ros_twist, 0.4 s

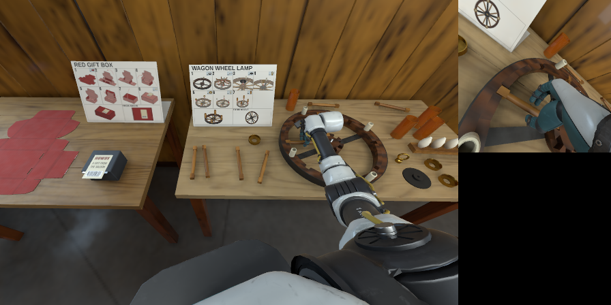R 505 -567 842, -8 0 -100, 92 -38 -7, 27, tips 15 26 125, 23 68 125, 7 68 125, -10 41 64, -22 39 57. Base. Camera 67 -32 1503, 58 -21 -78, -34 -94 0

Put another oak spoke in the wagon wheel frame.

twist: {linear: {x: 0.043, y: 0.121, z: 0.060}, angular: {x: 0.01, y: -0.04, z: 0.59}}
gripper: {position: 0.028}
thumb: {thumb_x: 0.000, thumb_y: 0.000, thumb_z: 0.000}
index: {index_x: 0.000, index_y: 0.000, index_z: 0.000}
middle: {middle_x: 0.000, middle_y: 0.000, middle_z: 0.000}
ring: {ring_x: 0.000, ring_y: -0.003, ring_z: 0.004}
little: {little_x: 0.002, little_y: 0.000, little_z: 0.004}
cmd_vel: {linear: {x: 0.000, y: 0.000}, angular: {z: 0.000}}
